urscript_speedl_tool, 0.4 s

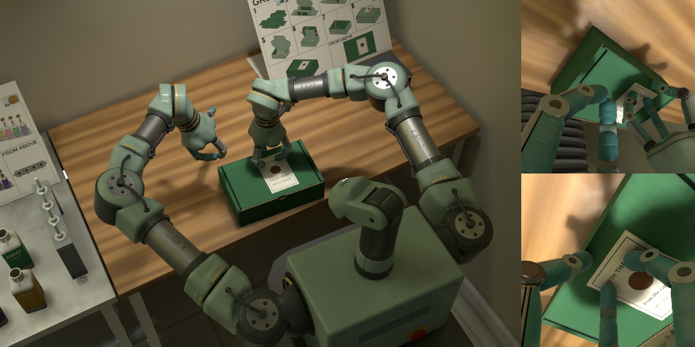R -39 1371 1085, -2 100 3, 42 4 -91, 35, tips 0 -26 147, 22 13 146, -22 13 146. L -166 1302 1043, 32 94 12, -3 -12 99, 75, tips 0 118 121, 8 -5 147, -8 -5 147. Base. Camera 2262, -3 80 60, 100 4 0

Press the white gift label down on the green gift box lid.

speedl(in_tool([0.000, 0.061, -0.020, 0.00, 0.00, 0.00]), a=5) # right
rq_move(190) # right
set_thumb([0.000, 0.000, 0.000]) # right
set_index([0.000, 0.000, 0.000]) # right
set_middle([0.000, 0.000, 0.000]) # right
speedl(in_tool([0.002, 0.002, 0.002, 0.00, 0.00, 0.00]), a=5) # left
rq_move(122) # left
set_thumb([0.000, 0.000, 0.000]) # left
set_index([0.000, 0.000, 0.000]) # left
set_middle([0.000, 0.000, 0.000]) # left
set_base([0.000, 0.000, 0.000])
